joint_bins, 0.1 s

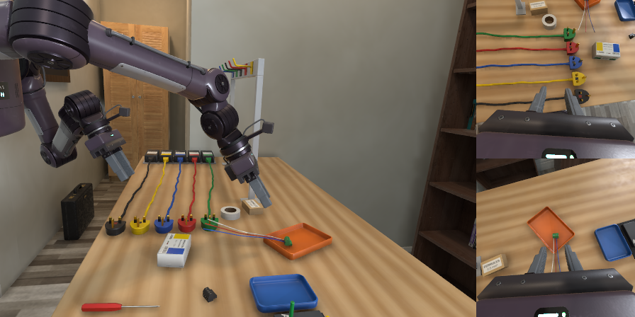R joints 97 27 -113 65 -55 -13 -36, 726 -235 121, 52 -15 -84, -27 -96 0, 36. L joints 13 14 -51 128 -1 -100 39, 400 -24 126, 50 -14 -86, -28 -96 0, 36. Torso joints 708. Camera 487 -835 364, 26 94 -23, 96 -26 5

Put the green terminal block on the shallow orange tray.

128 128 128 129 127 128 128 84 128 128 128 128 128 128 128 84 128
